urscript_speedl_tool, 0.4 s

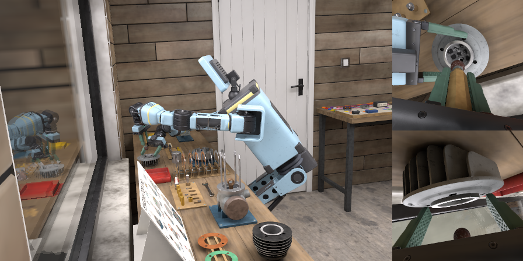R -318 607 2069, -40 55 -73, 88 -1 -48, 86. L -334 527 2048, 10 97 21, -48 23 -85, 25. Base. Camera 672, -1 23 97, 100 6 0

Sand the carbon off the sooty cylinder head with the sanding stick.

speedl(in_tool([0.000, 0.000, 0.000, 0.00, 0.00, 0.00]), a=5) # right
rq_move(145) # right
speedl(in_tool([0.000, 0.000, 0.001, 0.00, 0.00, 0.00]), a=5) # left
rq_move(254) # left
set_base([0.000, 0.000, 0.000])
